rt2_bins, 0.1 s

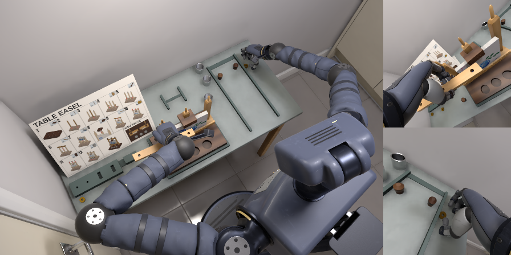R 592 -478 32, 4 17 -98, 98 -21 1, 19, tips 16 23 106, 17 71 107, 6 44 74, -10 40 66, -21 39 59. L 457 105 285, 3 8 -100, -96 27 0, 21, tips 16 -28 124, 23 -64 125, 6 -64 125, -10 -42 56, -22 -41 51. Base. Camera 105 339 1405, 28 -27 -92, -67 -74 1

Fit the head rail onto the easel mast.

0 128 128 128 128 128 128 204 128 128 128 128 128 128 128 128 128 128 128 128 128 128 128 130 113 139 126 128 129 240 128 128 128 128 128 128 128 128 128 128 128 128 128 128 128 128 128 128
